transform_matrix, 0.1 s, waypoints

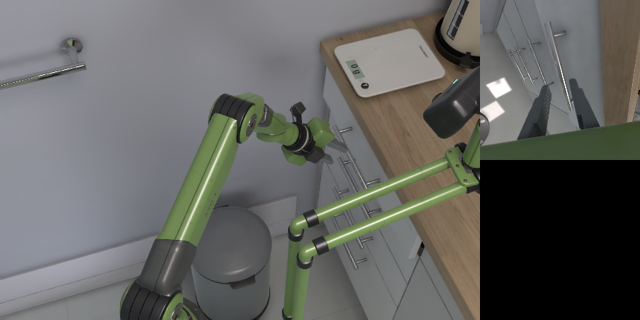R 383 -460 65, 5 -70 -71, 5 -71 70, 34. Camera -441 -62 1289, 57 -12 -81, -23 -97 -2
matrix: 0.997 0.053 0.051 0.383 0.074 -0.708 -0.702 -0.460 -0.001 0.704 -0.710 0.065; gripper: 0.034

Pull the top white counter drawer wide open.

matrix: 0.997 0.055 0.052 0.383 0.076 -0.709 -0.701 -0.459 -0.002 0.703 -0.711 0.065
